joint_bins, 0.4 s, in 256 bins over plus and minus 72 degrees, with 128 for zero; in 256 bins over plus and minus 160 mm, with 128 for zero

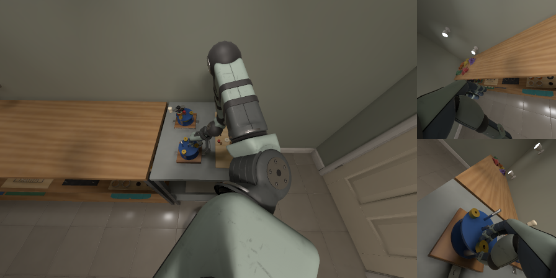R joints 122 35 -28 122 -41 23 -66, 385 -347 89, 0 0 -100, 97 24 0, 16, tips 7 24 104, 20 51 104, 6 54 105, -8 34 49. L joints 151 49 52 106 67 -10 -37, 511 277 422, 0 0 -100, -100 0 0, 81, tips 13 10 103, 18 -89 104, 3 -89 105, -11 -90 102. Torso joints 811. Base. Head -54 55. Camera 96 -59 734, 33 -46 -82, -81 -59 0

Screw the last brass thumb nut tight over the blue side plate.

127 112 146 139 176 164 209 0 130 128 128 127 127 128 128 128 128 128 128 127 128 128 128 128 128 128 128 255 128 128 128 128 128 128 128 128 128 128 128 128 128 128 128 128 128 128
